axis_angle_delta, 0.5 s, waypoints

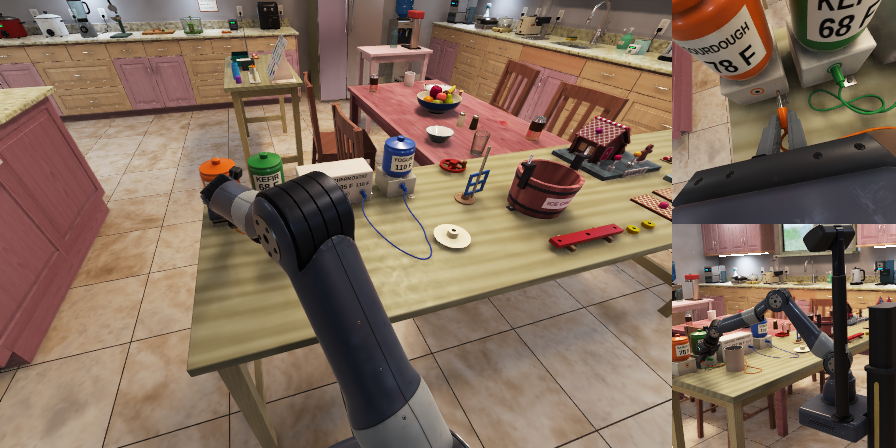R 713 241 76, 64 1 -76, 3 -100 1, 13. Base. Head -14 40. Camera 24 133 588, 74 -19 -64, -24 -97 0

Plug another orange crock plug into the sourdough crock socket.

position: 0.3 1.8 -1.2; rotation: -0.51 0.86 -0.07 0.1; gripper: 0.9
base: 0.0 0.0 0.0
head: -0.1 0.0
